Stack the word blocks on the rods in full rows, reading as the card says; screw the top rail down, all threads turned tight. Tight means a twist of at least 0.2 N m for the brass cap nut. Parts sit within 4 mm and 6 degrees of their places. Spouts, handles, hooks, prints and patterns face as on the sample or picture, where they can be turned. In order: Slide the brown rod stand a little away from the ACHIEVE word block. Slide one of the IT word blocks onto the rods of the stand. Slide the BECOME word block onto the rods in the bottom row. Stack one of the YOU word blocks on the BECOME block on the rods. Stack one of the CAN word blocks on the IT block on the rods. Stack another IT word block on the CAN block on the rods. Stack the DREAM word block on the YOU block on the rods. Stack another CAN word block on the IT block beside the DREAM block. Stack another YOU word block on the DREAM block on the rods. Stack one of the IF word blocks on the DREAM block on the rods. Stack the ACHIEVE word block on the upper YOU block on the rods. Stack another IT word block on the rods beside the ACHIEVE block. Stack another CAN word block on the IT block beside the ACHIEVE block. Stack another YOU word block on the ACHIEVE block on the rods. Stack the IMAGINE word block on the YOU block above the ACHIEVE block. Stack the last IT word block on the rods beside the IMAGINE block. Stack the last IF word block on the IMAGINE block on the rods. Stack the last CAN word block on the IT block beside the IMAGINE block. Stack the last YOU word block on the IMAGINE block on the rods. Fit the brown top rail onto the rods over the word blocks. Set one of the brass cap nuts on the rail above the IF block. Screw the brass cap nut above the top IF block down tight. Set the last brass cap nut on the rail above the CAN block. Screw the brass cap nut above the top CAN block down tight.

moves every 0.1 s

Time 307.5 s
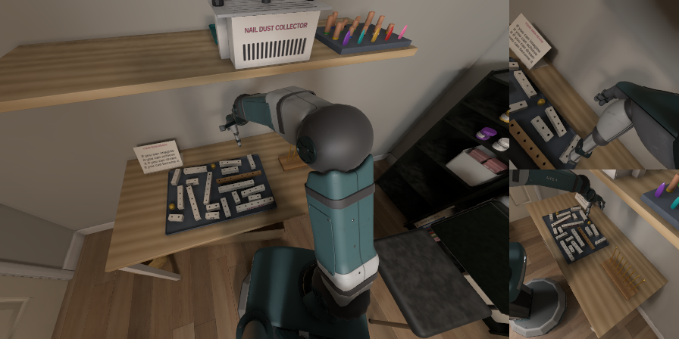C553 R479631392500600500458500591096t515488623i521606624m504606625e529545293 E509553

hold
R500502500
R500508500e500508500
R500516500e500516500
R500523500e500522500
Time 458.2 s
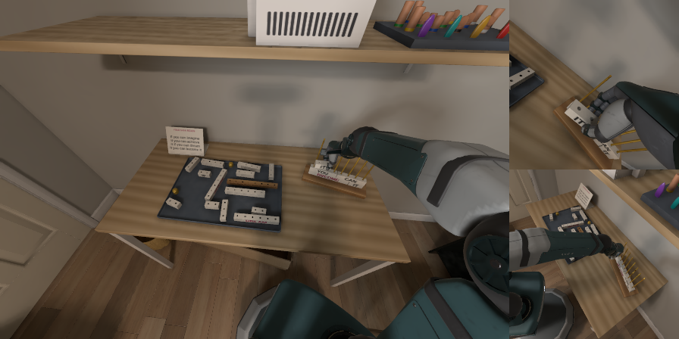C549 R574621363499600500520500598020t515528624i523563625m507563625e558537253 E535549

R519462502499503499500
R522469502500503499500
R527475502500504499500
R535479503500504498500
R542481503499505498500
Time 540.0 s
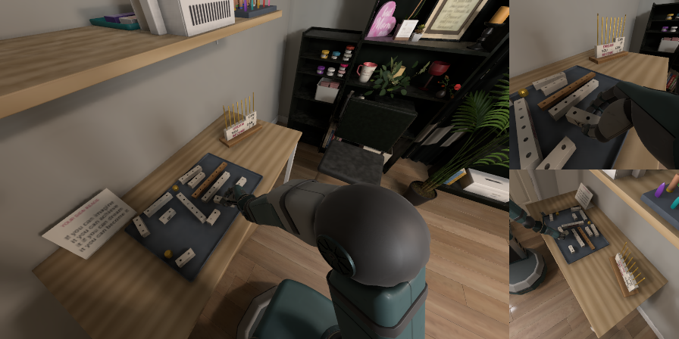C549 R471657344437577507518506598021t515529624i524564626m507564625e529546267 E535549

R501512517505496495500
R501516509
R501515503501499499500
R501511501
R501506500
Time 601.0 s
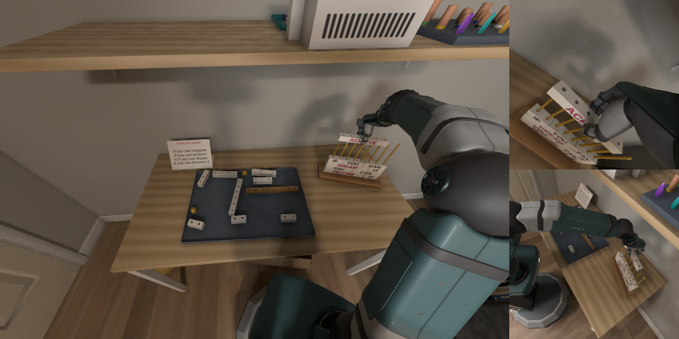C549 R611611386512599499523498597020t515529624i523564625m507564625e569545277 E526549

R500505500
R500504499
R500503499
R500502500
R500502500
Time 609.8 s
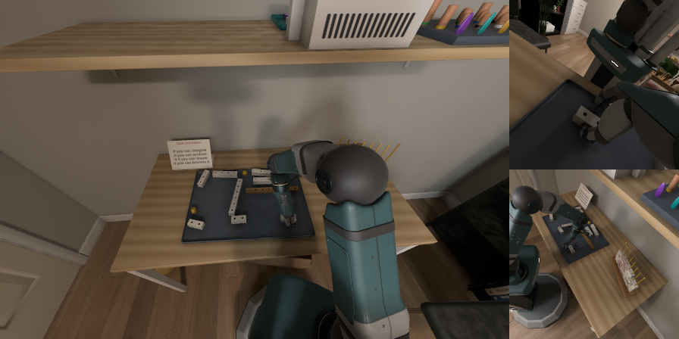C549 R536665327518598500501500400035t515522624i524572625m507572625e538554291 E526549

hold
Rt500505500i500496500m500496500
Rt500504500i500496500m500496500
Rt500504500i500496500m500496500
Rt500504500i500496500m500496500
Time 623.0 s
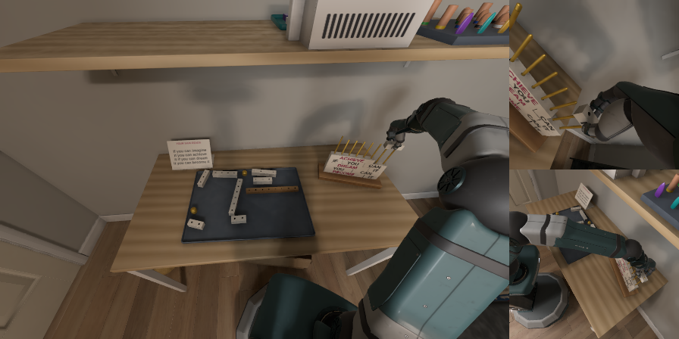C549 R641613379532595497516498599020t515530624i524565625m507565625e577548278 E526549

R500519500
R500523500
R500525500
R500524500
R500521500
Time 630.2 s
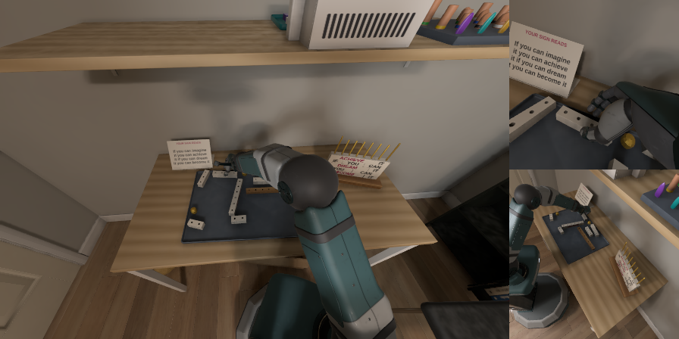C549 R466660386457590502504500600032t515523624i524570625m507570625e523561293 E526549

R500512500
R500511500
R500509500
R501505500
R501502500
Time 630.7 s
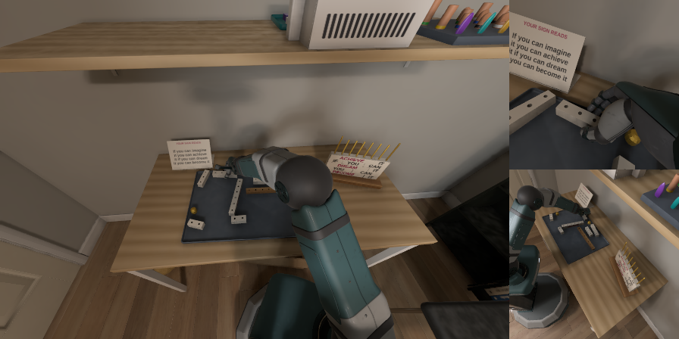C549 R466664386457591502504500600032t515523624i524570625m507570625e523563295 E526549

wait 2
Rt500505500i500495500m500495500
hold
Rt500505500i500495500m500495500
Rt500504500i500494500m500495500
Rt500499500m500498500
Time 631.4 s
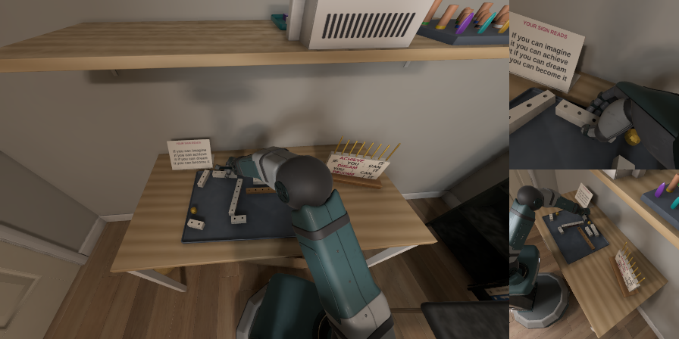C549 R466664386458591502504500600022t515528625i524565626m507564625e523563295 E526549

Rt500502499i499499499
Rt501507498i499499499m499498499
Rt501512497i499498499m499497498
Rt501512497i499496499m500496498
Ri499495498
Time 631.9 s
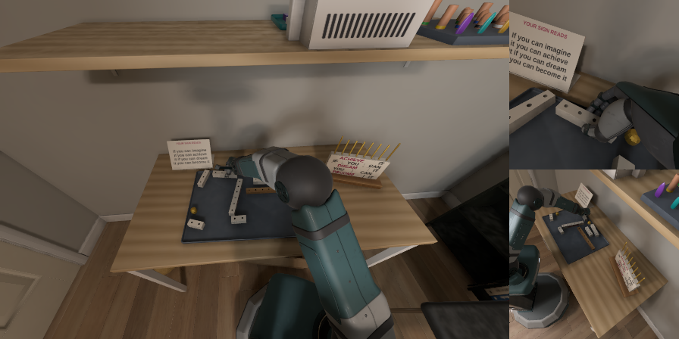C549 R466664386458591502504500600020t515529624i524564625m506564625e523563295 E526549

Rt501509498m500495498
hold
Ri500495499
R500494499
R501485499500499499500
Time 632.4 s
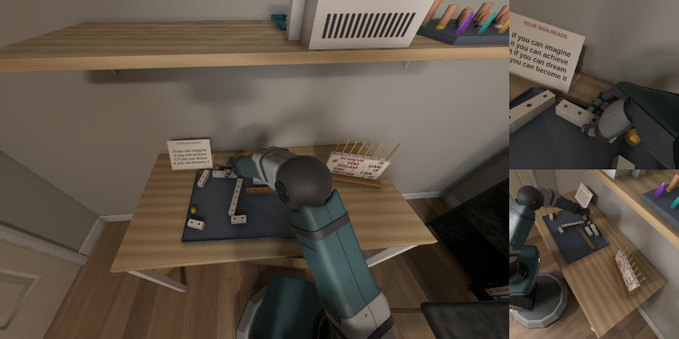C549 R467664386458591502504500600020t515529624i524564625m507564625e523563295 E526549

R503478499500496496500
R508476498499492490500
R513477496498486484500
R518480493498480479500
R520482491497475477500
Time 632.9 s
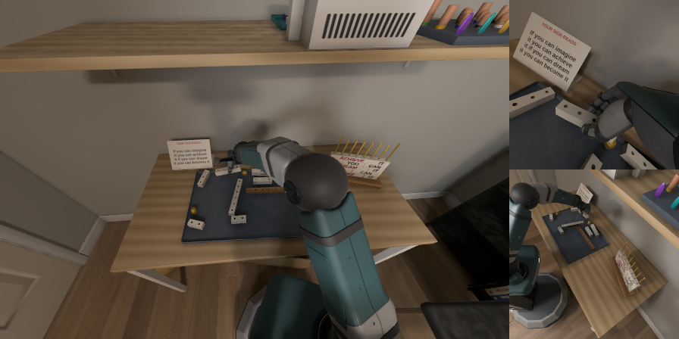C549 R472653384478597494485503599020t515529624i524564625m507564625e526558291 E526549

R522482490495472476500
R522482490495471477500
R522483490494470479500
R521487490493471481500
R520492490493472483500
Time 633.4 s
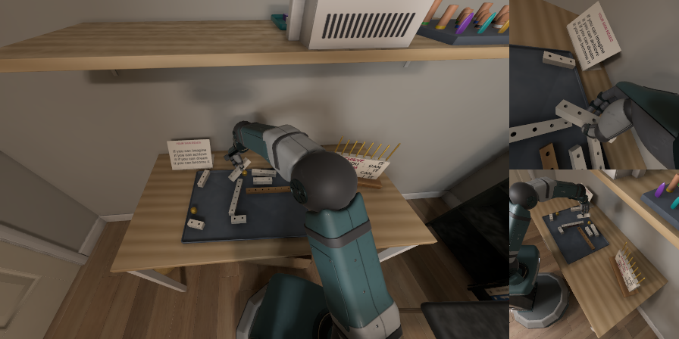C549 R485644378523596485443526578020t515529624i524564625m507564625e528557290 E526549

R521499489492471485500
R522502488491468485500
R523505487490466486500
R524506486489465488500
R525506486488466490500
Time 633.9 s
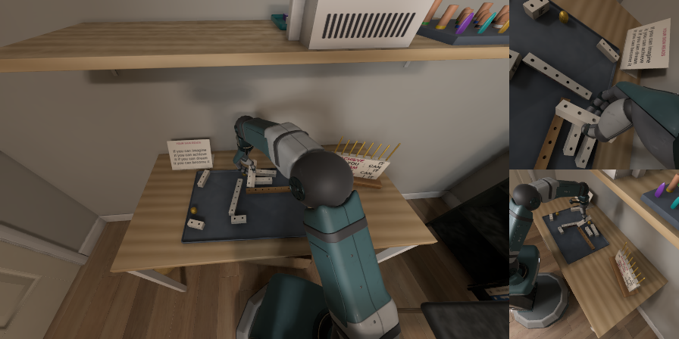C549 R498645372553584493420552530020t515529624i524564625m507564625e528559293 E526549

R525506486487465491500t500510498
R526506485486465493500
R526506485485465495500
R526505484484465497500
R527505484483465499500
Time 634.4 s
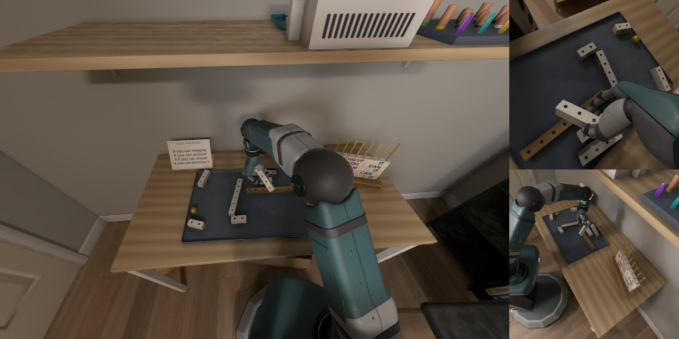C549 R512648365561579510428560465020t515529624i524564625m507564625e530560295 E526549

R528505484482466502500
R528505484481467504500
R528505484481468506500
R528505484480469509500
R527505485480471511500
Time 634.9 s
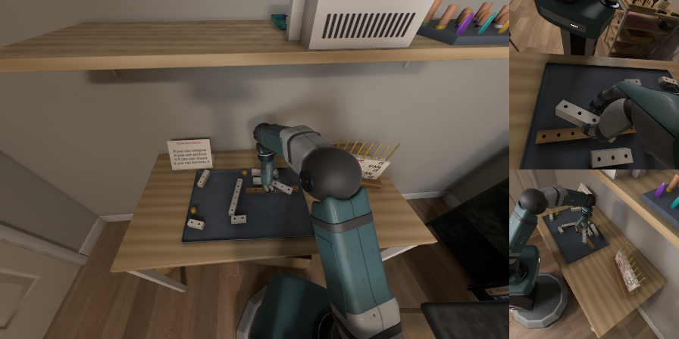C549 R526650357544588515461534415020t515529624i524564625m507564625e535560297 E526549

R526505486480473513500
R523505488482478513500
R518506490485483512500
R511512493490488509500
R506519496495494505500
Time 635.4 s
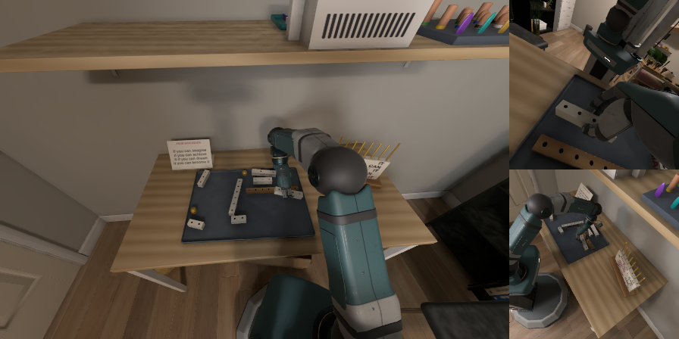C549 R536655350521598500492502400020t515529624i524564625m507564625e539564301 E526549

R502520498498498502500
R500517499
R500513500
R500512500500500500500
R500510500
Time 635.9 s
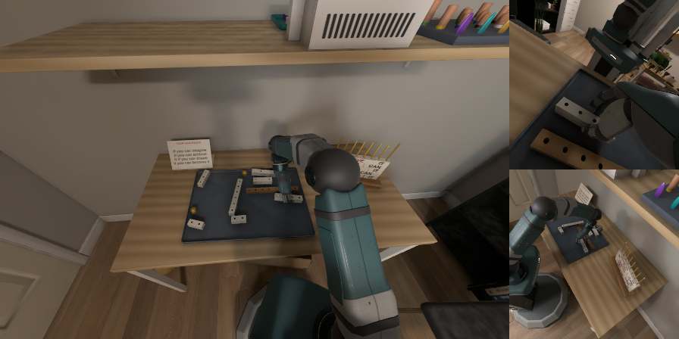C549 R537663350519598499494500400020t515529624i524564625m507564625e539567304 E526549

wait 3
Rt501508498i499496499m500497499
R500499500t500503500i500499500m500499500
Rt500499500i500501500m500501500
R500499500t500497500i500503500m500503500
Rt500495500i500505500m500505500
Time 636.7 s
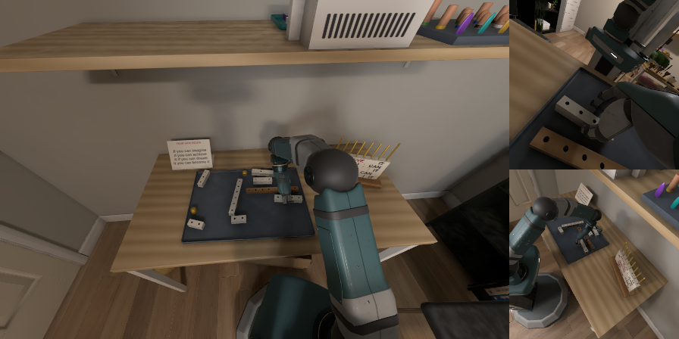C549 R537664350519598499494500400025t515527625i524566625m507566625e539568304 E526549

Rt500494500i500506500m500506500
Rt500496500
R500496500
R500488500
R500479500501501499500t501500500
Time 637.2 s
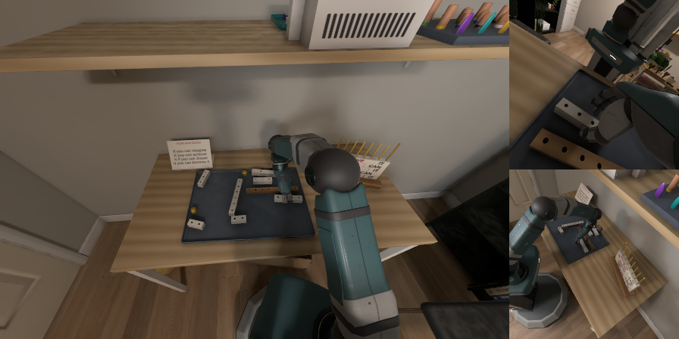C549 R537661350519598499494500400034t514522625i524571625m507571625e539567303 E526549

R500475499503504497500
R499478499506509494500
R499487499510515491500
R498495499515521488500
R498499498518528486500
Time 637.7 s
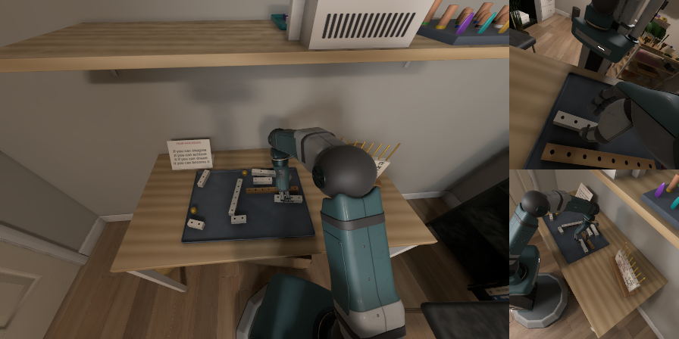C549 R536653350532594508475516405034t515522625i524571625m507571625e540559297 E526549

R498500498520532487500
R500500500520535488500
R500499501519536491500
R501499501519537493500
R501500501518538495500
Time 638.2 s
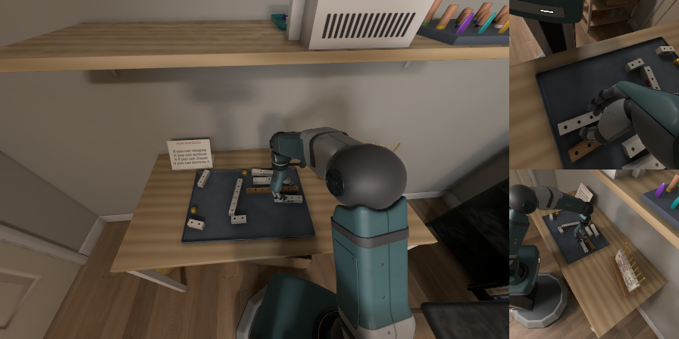C549 R536653350558581509430555454034t515522625i524571625m507571625e541551288 E526549

R502500501517538497500
R502500502517539499500
R502500502517539501500
R502500502516539503500
R502500502515539505500
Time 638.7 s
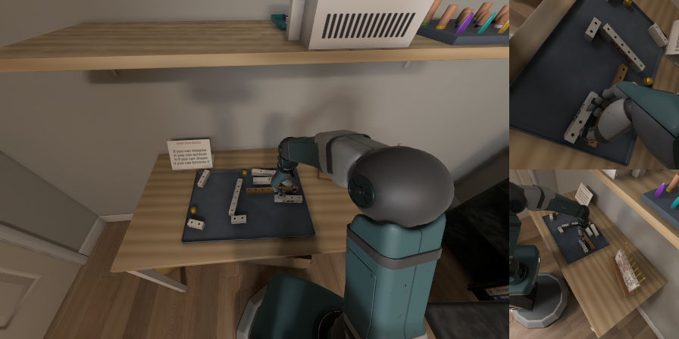C549 R537653350557582490422557526034t515522625i524571625m507571625e544545280 E526549

R502500501515539507500
R503500500515538509500
R503500500515538511500
R504501500514538513500
R504502500514537514500
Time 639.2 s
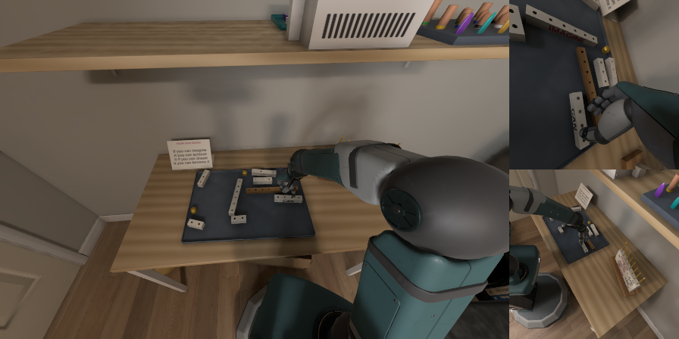C549 R538654350529594482454530583034t515522625i524571625m507571625e548540270 E526549

R505503499514536516500
R505503498513535517500
R505505498513532518500
R504506498511527517500
R504505498508519513500
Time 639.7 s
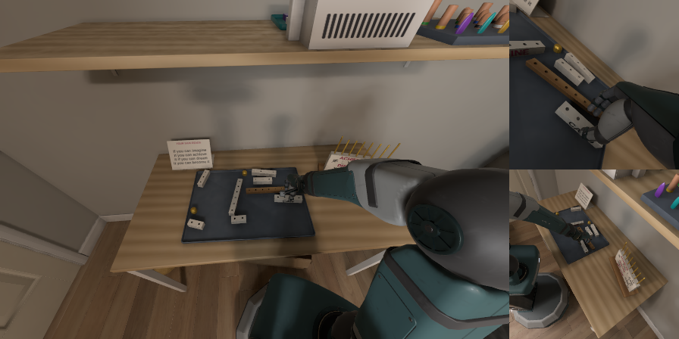C549 R539656350493600497502503600034t515522625i524571625m507571625e550538264 E526549

R502503499505511508500
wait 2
R501500500500500500500
hold
R500502500500499499500
R500507501500497498500
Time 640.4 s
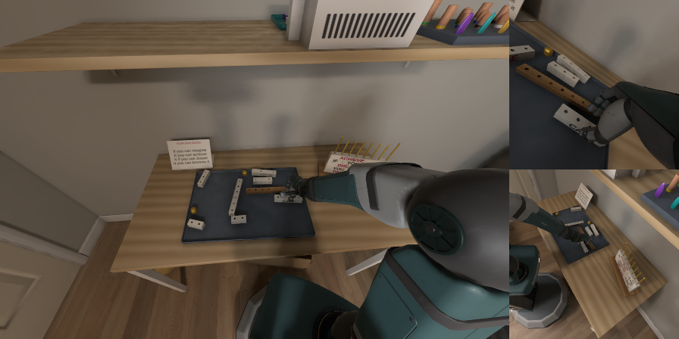C549 R539657350488599501509500600034t515522625i524571625m507571625e550538264 E526549

R500513501500497498500
R500515500500498499500
R500514500500499499500
R500510500
R500507500
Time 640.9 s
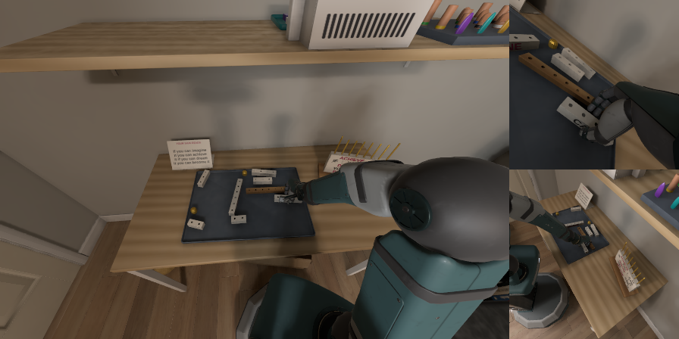C549 R539664350491600501505500600034t515522625i524571625m507571625e550540270 E526549

hold
hold
hold
Rt500506500i500495500m500495500
hold
Ri500495500m500495500
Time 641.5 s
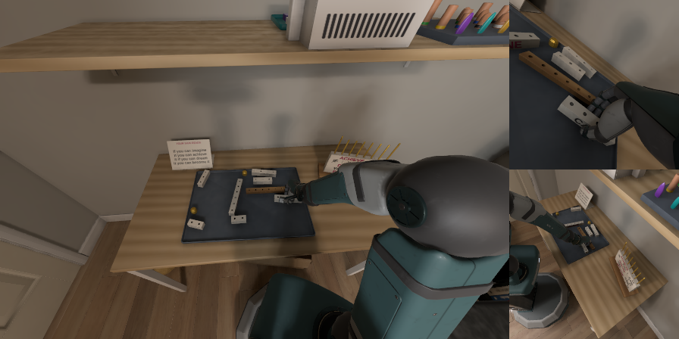C549 R539664350491600501505500600029t515525625i524569625m507569625e550540270 E526549

Rt500505500i500495500m500495500
Rt500505500i500495500m500495500
Rt500500499i500497500m500495500
Rt500504498i499499499m500499499
Rt500509497i499498499m499498498
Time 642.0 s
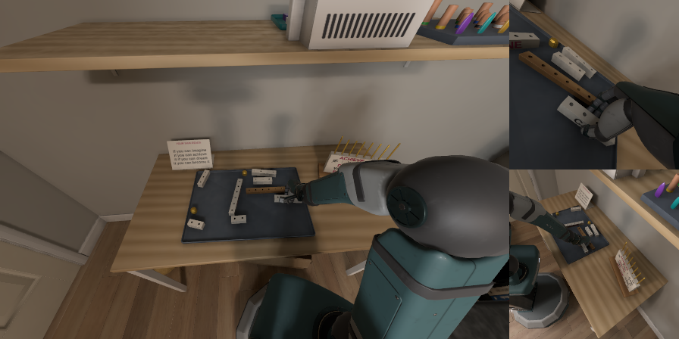C549 R539664350491600501505500600022t515527624i524564625m507563626e550540270 E526549

Rt501513497i499497499m499497498
Rt501511498i499495499
Rm500495498
Rt501509498
hold
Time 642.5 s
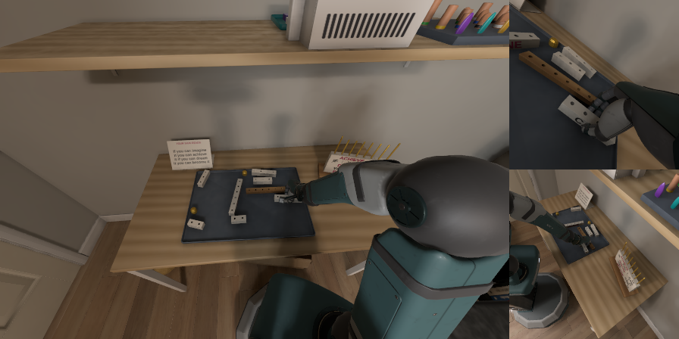C549 R539664350491600501505500600020t515530624i523565625m506565625e550540270 E526549

hold
R500500500500497498500
R499500500500493495500
R499501500500491494500
R499501500500490493500
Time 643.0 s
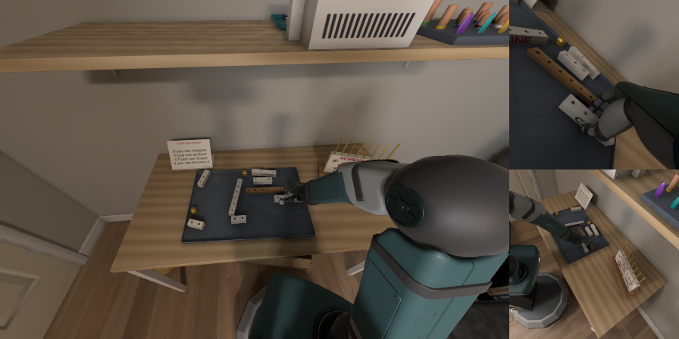C549 R539665350496600500497500600020t515530624i523564625m506564625e549540271 E526549

R499501500500488492500
R498500499501487491500
R498500499502486491500
R498501499502486491500
R499501499502486491500
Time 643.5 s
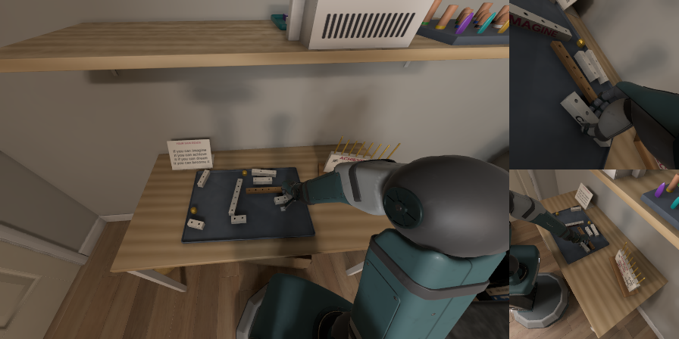C549 R539665350513599504472500596020t516530624i523565625m506564625e549540271 E526549

R499501499503487491500
R499501499503489492500t499509498m500496499
R499501499503490493500
R499500499503492494500
R499499499502493496500
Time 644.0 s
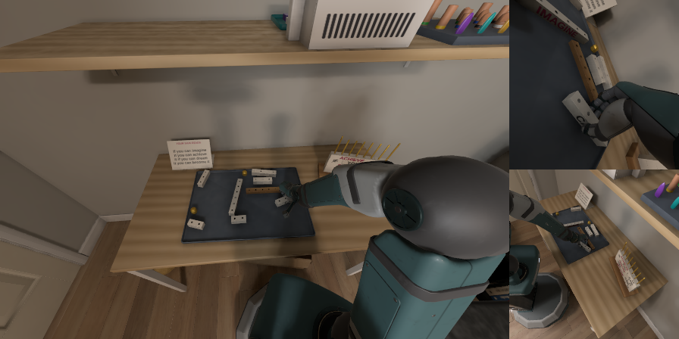C549 R539665350524596512456500590020t515529624i523564625m506564625e548540270 E526549

R499491500501496497500
R501482501
R506474503500502500500
R513472506500504501500
R523469512500506501500
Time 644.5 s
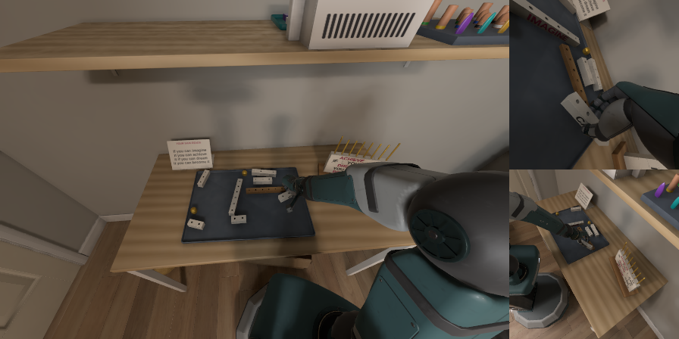C549 R541655351526596513455500589020t515529624i523564625m507564625e550537263 E526549

R531466516500508500500
R537464518501510501500
R540463518501510501500
R541464517500510500500
R541464517500510500500
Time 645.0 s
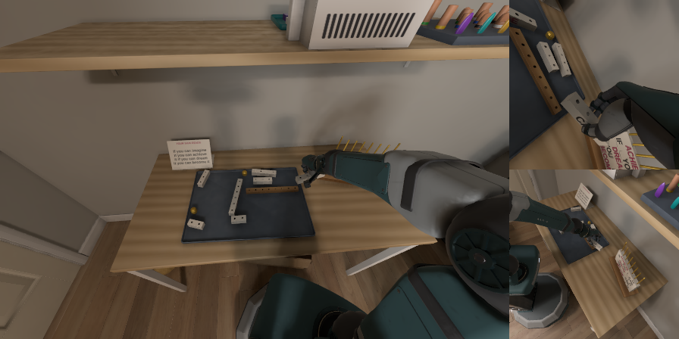C549 R561635360527596509472499596020t515529624i523564625m507564625e553536256 E526549

R541464517501510500500
R542464516501509500500
R542464515501509500500
R542465514500509500500
R543465514501508500500
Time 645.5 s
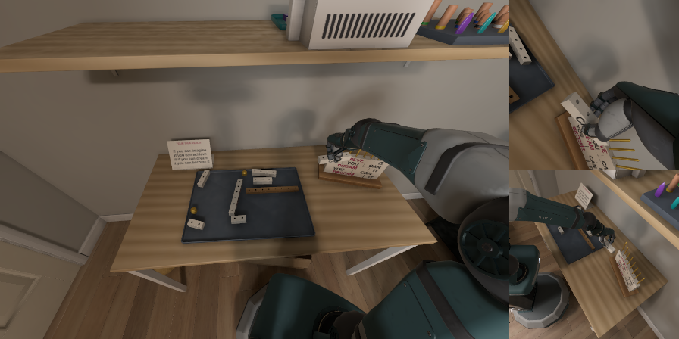C549 R579618368527596505487498599020t515529624i523564625m507564625e556536256 E526549

R543465513501508500500
R542466512501508500500
R541469511501508500500
R540477511501507500500
R541484510500507500500
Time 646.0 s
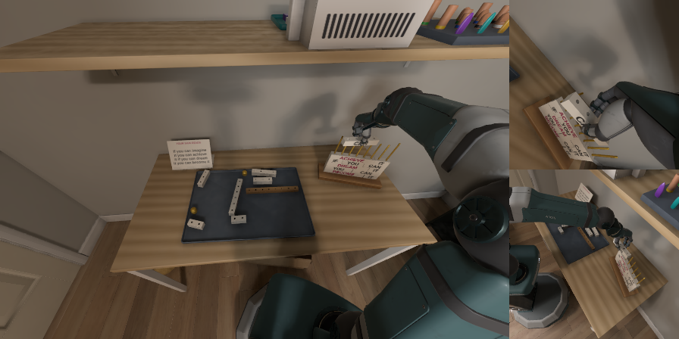C549 R602601375527596502502497600020t515529624i523564625m507564625e561537261 E526549

R546489511500508500500
R552491512501509500500
R552493511501509500500
R549494509501508500500
R542501507501506499500
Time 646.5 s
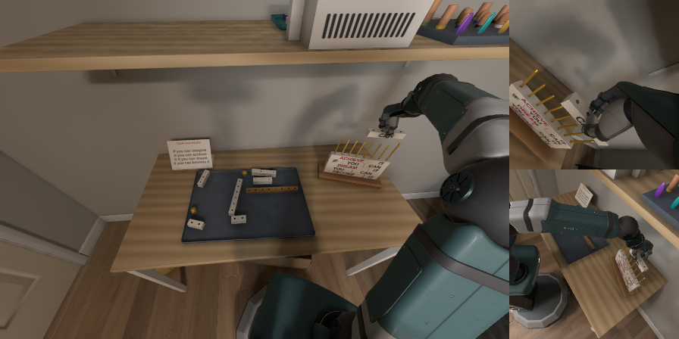C549 R626597380526597499517496599020t515529624i523564625m507564625e570543272 E526549

R533509504501505499500
R520513502
R509513501
R503510500
R501505500
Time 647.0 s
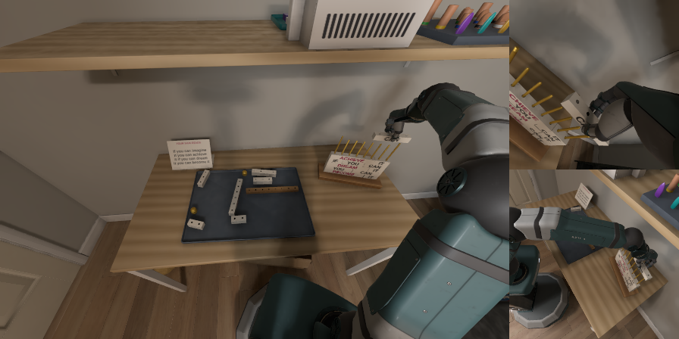C549 R634603381526596499520496598020t515529624i523564625m507564625e574546276 E526549

hold
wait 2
R500501500
R500503500
R500504500499500501500
R500504500
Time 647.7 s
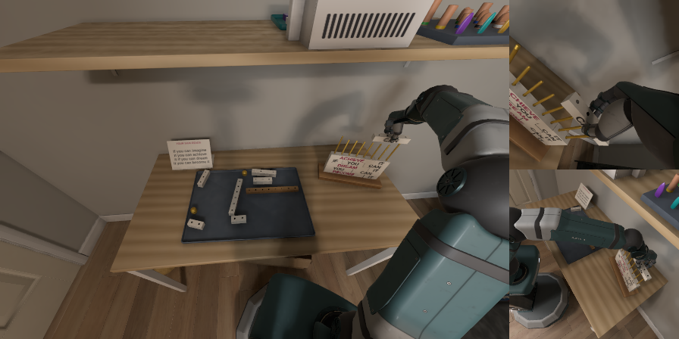C549 R634605381526597498520496598020t515529624i523564625m507564625e574546276 E526549

R500504501
R500505500
R500505500
R500505500
R500505500
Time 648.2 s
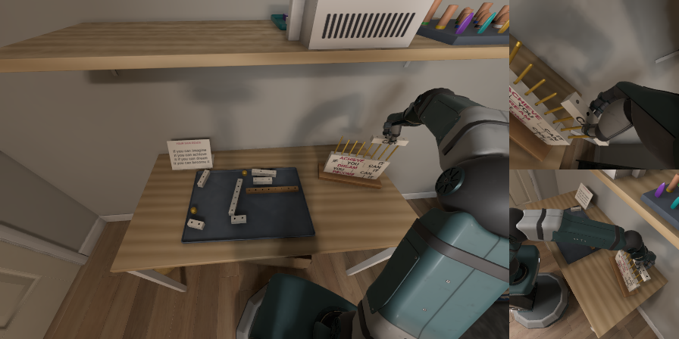C549 R634607381526597498520497598020t515529624i523564625m507564625e575547277 E526549

R500505500
R500505500
R500505500
R500505500
R500504500
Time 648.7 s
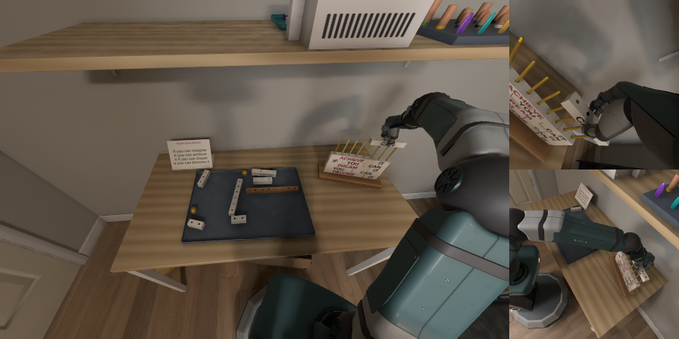C549 R634610381526597498520497598020t515529624i523564625m507564625e575547277 E526549

R500504500
R500503500
R500502499
hold
R500500500
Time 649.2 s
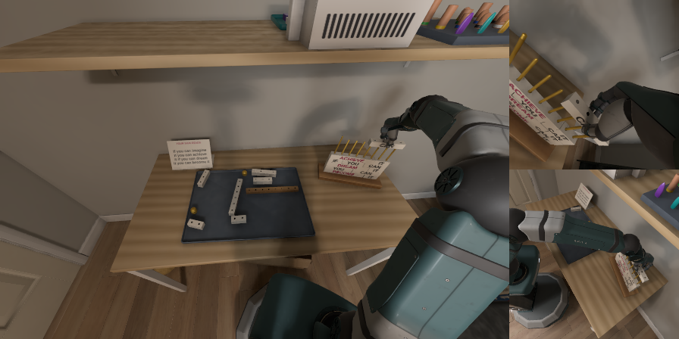C549 R634611381526597498520497598020t515529624i523564625m507564625e575547277 E526549

hold
hold
R501505500
R501512499
R501520500
